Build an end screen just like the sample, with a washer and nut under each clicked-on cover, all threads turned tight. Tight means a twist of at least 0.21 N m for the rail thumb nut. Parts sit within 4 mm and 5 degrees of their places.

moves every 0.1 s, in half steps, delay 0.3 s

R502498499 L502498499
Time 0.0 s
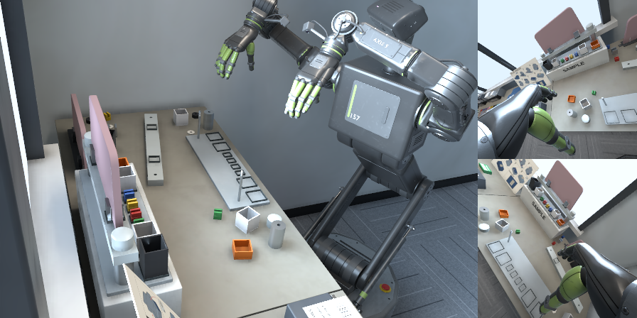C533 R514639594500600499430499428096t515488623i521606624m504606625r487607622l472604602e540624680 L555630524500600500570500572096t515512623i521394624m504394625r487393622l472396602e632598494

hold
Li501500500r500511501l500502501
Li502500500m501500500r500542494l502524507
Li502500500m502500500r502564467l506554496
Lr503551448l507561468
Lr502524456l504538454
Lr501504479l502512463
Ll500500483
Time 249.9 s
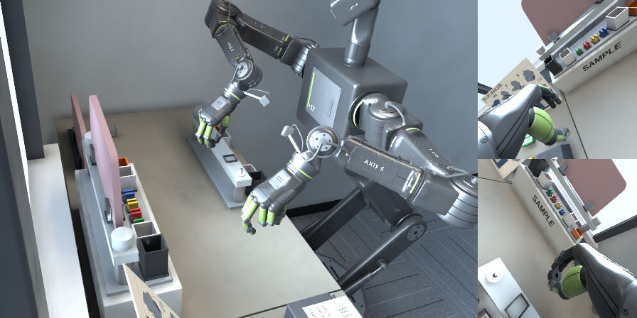C533 R498675542490599510426499433021t515528624i523563625m506566625r490543556l478542551e497606624 L530666443500600499589500545051t515486624i524420625m506420625r490459566l479461560e625631429

hold
hold
R514478496
R534464487500496500500i500493498 L503498501
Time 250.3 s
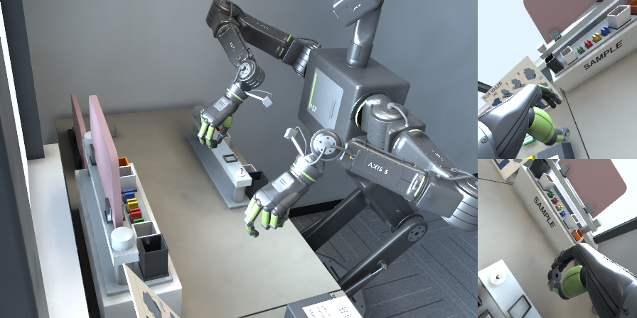C533 R498674541489599510426499433021t515528624i523563625m506566625r490543556l478542551e497606623 L531666442500600499589500545051t515486624i524420625m506420625r490459566l479461560e625631428

R568488474501486502500
R593524465501476502500
R587542467500476500500e491512422
R567546476500482500500i498494499e492520432
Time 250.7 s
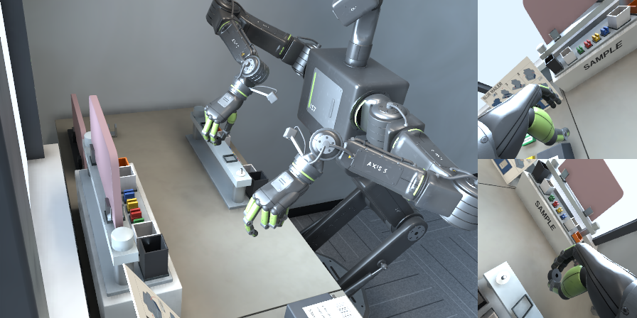C533 R506671538489599510429499430021t515528624i524563625m506566625r490543556l478542551e498603619 L531666442500600499589500545051t515486624i524420625m506420625r490459566l479461560e625631428

R541548487498490501500e493526449
R521546497
R509528499i499493498
hold
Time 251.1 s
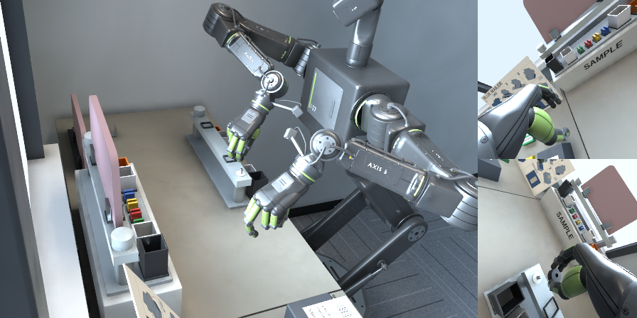C533 R520680532487599508439499421021t515528624i524563625m506566625r490543556l478542551e496605606 L531666442500600499589500545051t515486624i524420625m506420625r490459566l479461560e625631428

R501500502
hold
hold
R501510502498500497500
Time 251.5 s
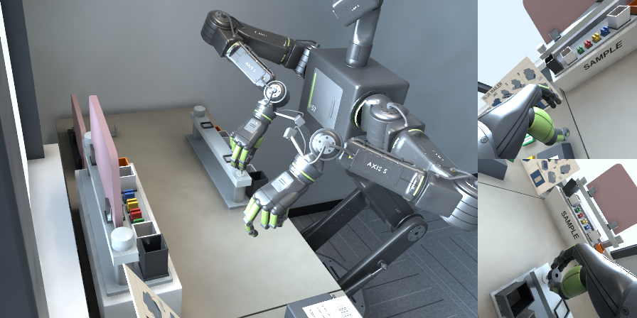C533 R522685531487599508439498421021t515528624i524563626m506566625r490543556l478542551e495610601 L531666442500600499589500545051t515486624i524420625m506420625r490459566l479461560e625631428

R502520503
R500516504498500497500
R499508503
R501500502500500500500
R501498502
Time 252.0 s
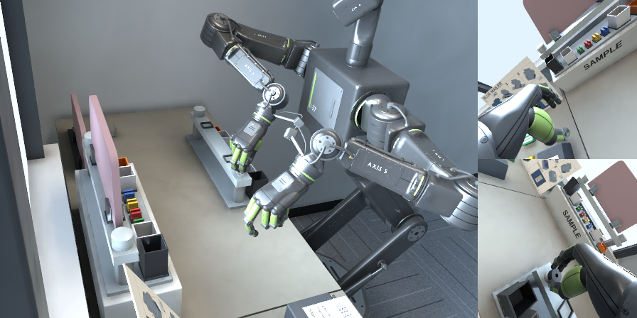C533 R522688531489599507439498420021t515528624i524563625m506566625r490543556l478542551e494613602 L531666442500600499589500545051t515486624i524420625m506420625r490459566l479461560e625631428

hold
hold
R500498500500530500500
R499500498500560500500e507510433
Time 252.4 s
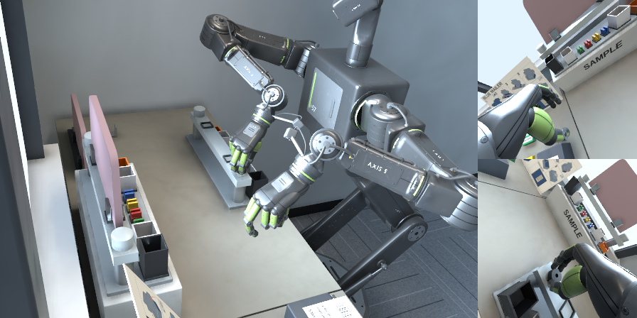C533 R522688531489599507439499420021t515528624i524563625m506566625r490543556l478542551e494613602 L531666442500600499589500545051t515486624i524420625m506420625r490459566l479461560e625631428

R499502498500570500500
R499500498500570500500t502518495i498492498
R497500499498572501500t504520493i498492497m500490496e515518435
R497500499499566503500t503516495i499494498m500492497
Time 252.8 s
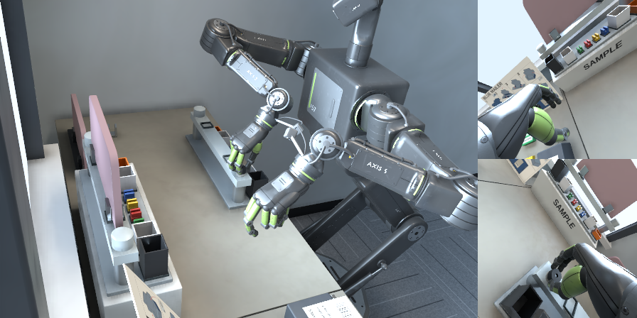C533 R522689531492599510416499446021t514528624i524562625m506566625r490543556l478542551e495615592 L531666442500600499589500545051t515486624i524420625m506420625r490459566l479461560e625631428

R498500501501542502500t501505499i500498499m500497499
Rt500499500i501501500m500501500
Rt501497500i500504500m500503500
Rt501495500i500506500m500505500
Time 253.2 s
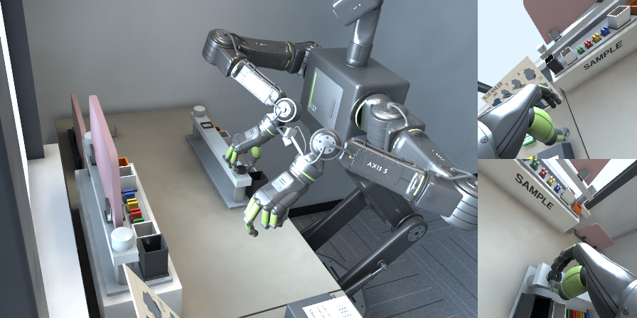C533 R521689531497599512401498487021t513528624i524562625m506566625r490543556l478542551e498619581 L531666442500600499589500545051t515486624i524420625m506420625r490459566l479461560e625631428

Rt501491500i500512500m500510500r500498503l501498502
Rt501494500i500509500m500506500r500497504l501497503
Rr500498506l500499504
Rl500499503
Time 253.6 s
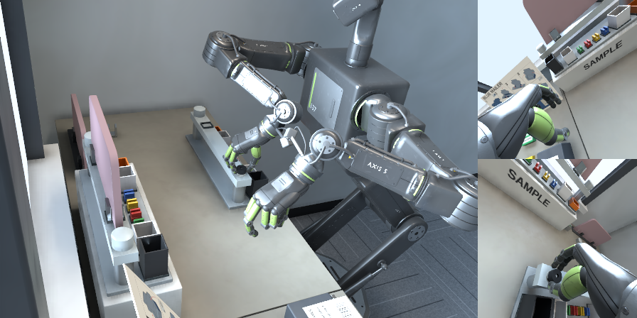C533 R521689531497599512401498488030t514524624i524567625m506570625r490543556l478542551e498619581 L531666442500600499589500545051t515486624i524420625m506420625r490459566l479461560e625631428

Rr500500503
R501498502497500499500r500500502l501500502
R502498503492500498500r500500502l501500502
R501498506485500498500t500501500r500500502
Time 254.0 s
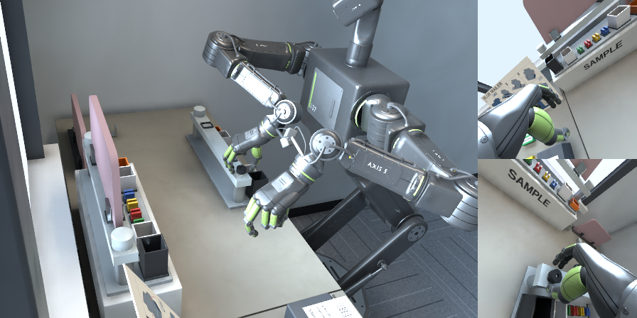C533 R521689531497599512401498488041t515519624i524575625m506575625r490540562l478539556e498619581 L531666442500600499589500545051t515486624i524420625m506420625r490459566l479461560e625631428

R500498507483500499500r500500502l500500502
R501498506486500499500r500500502
R502498503492500498500l500500502
hold
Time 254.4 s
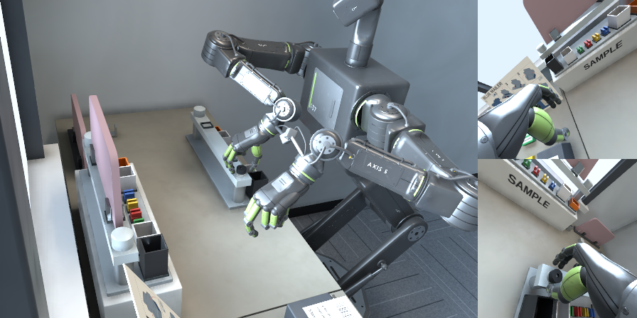C533 R521689531498600503401498488041t515519624i524575625m506575625r490540565l479539558e496620585 L531666442500600499589500545051t515486624i524420625m506420625r490459566l479461560e625631428

hold
hold
R483500487498492501500
R468502473498482501500
R463502478500478500500
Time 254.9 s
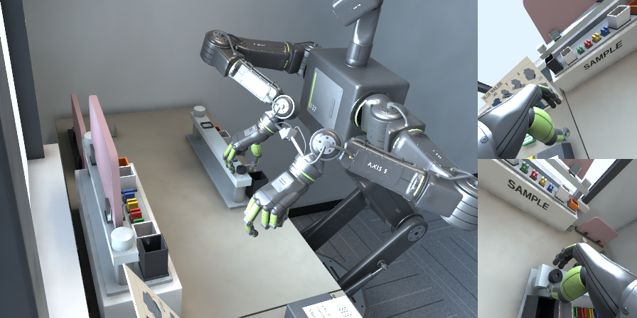C533 R521689531499600500401499488040t515519624i524575625m506575625r490540566l478539560e496620587 L531666442500600499589500545051t515486624i524420625m506420625r490459566l479461560e625631428

R466500490500478500500
R467500508499480503500e493490539
R474500523499480503500t497505500e492484549
R488500535500478500500t493506500
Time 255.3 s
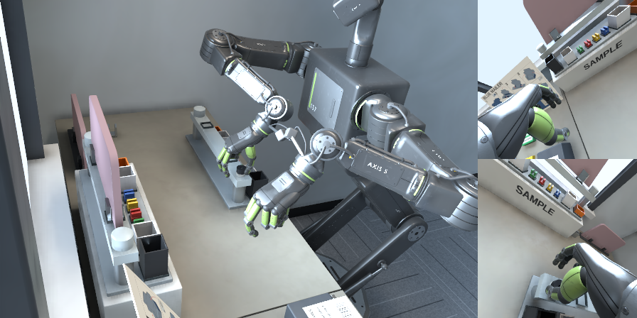C533 R515690526499600500403499476044t517515625i524575625m506575625r490540566l478539560e495620592 L531666442500600499589500545051t515486624i524420625m506420625r490459566l479461560e625631428

R506502541502476499500t489503500
R526504536502476499500t487496500
R541504522500476500500t489488501
R546502498500478500500t495485501
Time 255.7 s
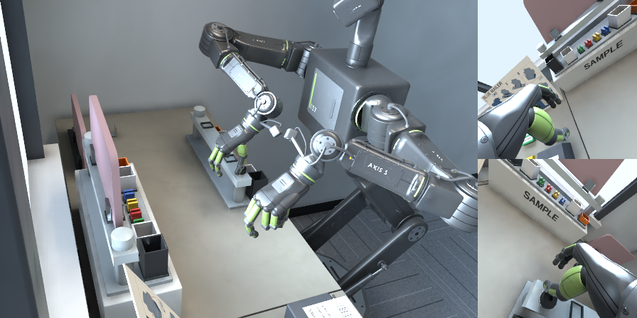C533 R511689529498600499408498462031t523529623i524575625m506575625r490540566l478539560e493617602 L531666441500600500589500545051t515486624i524420625m506420625r490459566l479461560e625631428

R540500481500478500500t499486501
R527500468500478500500t503490501
R510498462500478500500t506495501
R492498467500478500500t506499501e503492493
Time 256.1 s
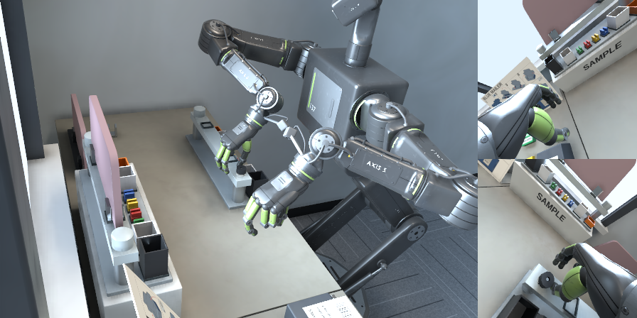C533 R517690532499600499415498447039t506521623i524575625m506575625r490540566l478539560e493617601 L531666442500600499589500545051t515486624i524420625m506420625r490459566l479461560e625631429

R477498477498480501500t506504501
R468498493498480501500t505508500
R466498509500478500500t502512500
R472500524500478500500t496513499
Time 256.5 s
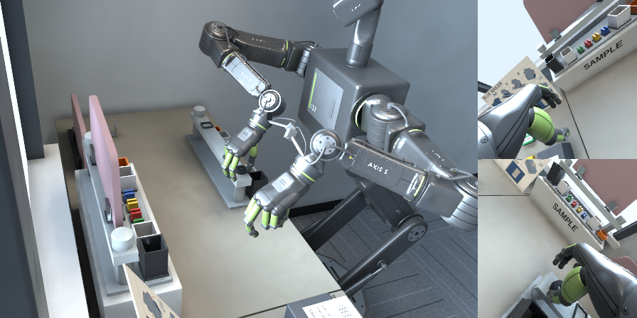C533 R519690524499600500425499434051t513508625i524575625m506575625r490540566l478539560e494617600 L531666442500600499589500545051t515486624i524420625m506420625r490459566l479461560e625631428

R482500536498480501500t492514499
R493500544t485513499
R506502545501496502500t478508500
R521502536t474501501
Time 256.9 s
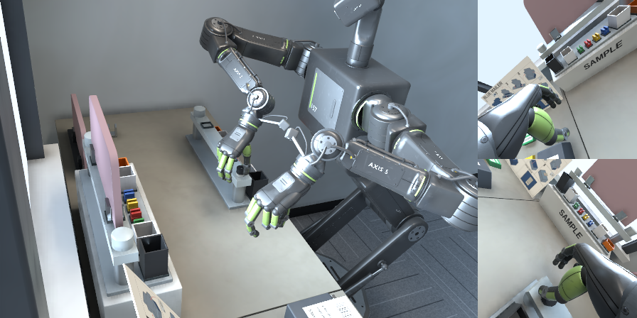C533 R515690525500600499437499423045t533514624i524575625m506575625r490540566l478539560e493616610 L532666442500600500589500545051t515486624i524420625m506420625r490459566l479461560e625631428

R532502527t471495501e501494486
R521500516t473496499e501494483
R509500504t483499498
R506500499t500496500
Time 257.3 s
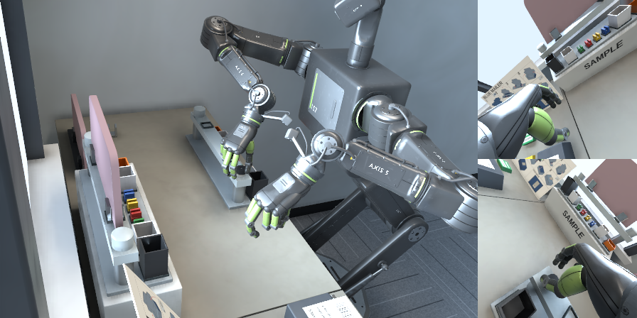C533 R519690530499600498439498421034t532526623i524575625m506575625r490540566l478539560e493617612 L532666441500600500589500545051t515486624i524420625m506420625r490459566l479461560e625631428

Rt508497502
R504498502t511497502
hold
hold
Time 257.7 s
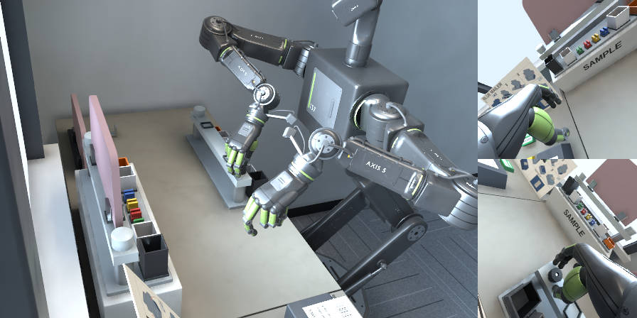C533 R521690532499600499439498421039t506521623i524575625m506575625r490540566l478539560e493617610 L531666442500600499589500545051t515486624i524420625m506420625r490459566l479461560e625631428

hold
R504498463
R498496429
R463496445e503496470
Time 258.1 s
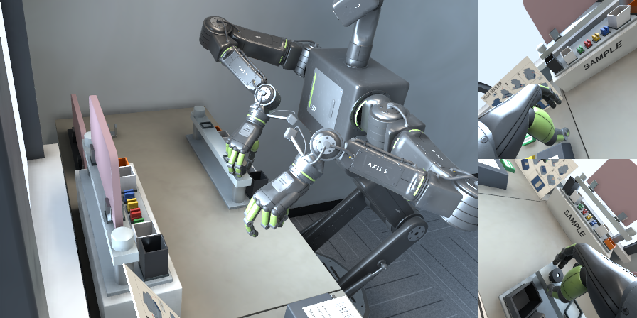C533 R522690532499600499439498421041t515519625i524575625m506575625r490540566l478539560e493617610 L531666442500600499589500545051t515486624i524420625m506420625r490459566l479461560e625631428

R431498485e498492529
R449498528e499496549
R485498553
R516500554
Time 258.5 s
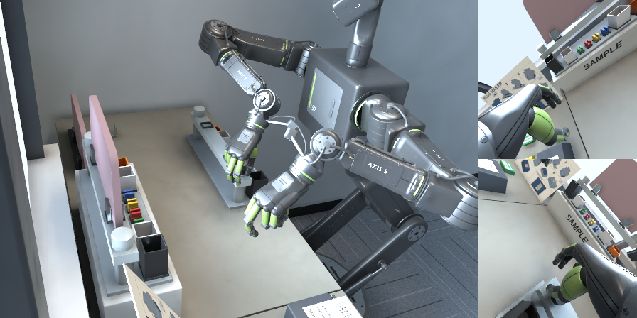C533 R517690521499600499439499421041t516519625i524575625m506575625r490540566l478539560e493616605 L531666441500600500589500545051t515486624i524420625m506420625r490459566l479461560e625631428

R532502542t498492501
R542502519t501489501
R546500498t504489501
R536498479
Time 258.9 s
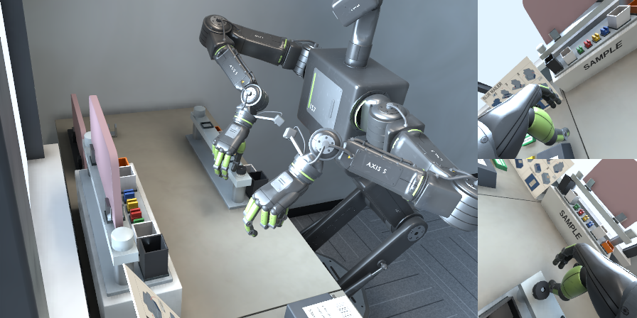C533 R513690529499600499439498421033t513527623i524575625m506575625r490540566l478539560e493616614 L531666442500600499589500545051t515486624i524420625m506420625r490459566l479461560e625631428

R520498467t507498500
R497498467t504501500e503494466
R477498474t503503500
R467498492t500505500
